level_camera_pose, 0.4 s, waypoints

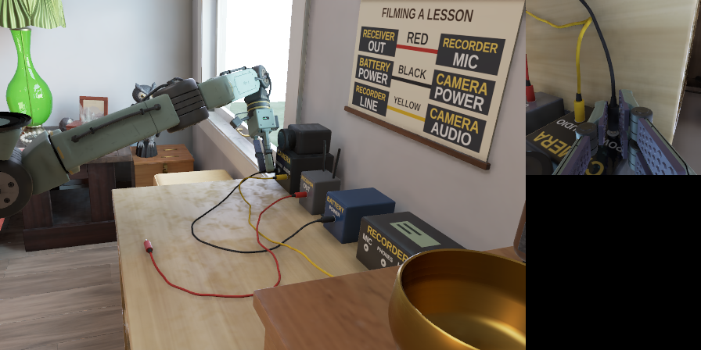R 34 389 1125, 20 86 -47, -30 52 80, 12. Base. Camera 1241, 2 35 94, 100 -5 0
R509597531520586453470552580012 B500500500

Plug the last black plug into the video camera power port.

R511597532521586453471552580000
